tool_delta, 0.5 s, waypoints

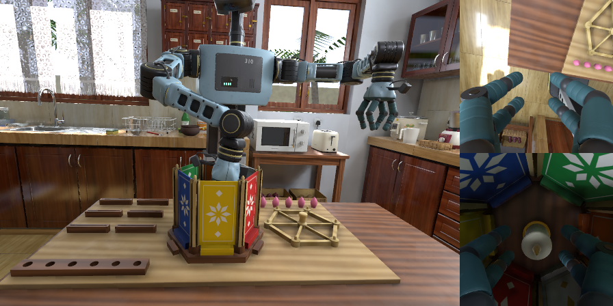R -23 258 547, -19 98 -2, -6 0 100, 60, tips 19 -38 131, 19 38 131, -19 38 130, -19 -38 131. L 471 43 746, 0 100 0, -97 0 -23, 32, tips 19 24 131, 19 -24 131, -19 -24 131, -19 24 131. Base. Camera 347, 1 20 98, 100 -4 0

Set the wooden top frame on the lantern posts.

R520499393500500500501t500500500i500501500m500501500r500499500 L500500500500500500501t500500500i500499500m500499500r500500500 B500500500
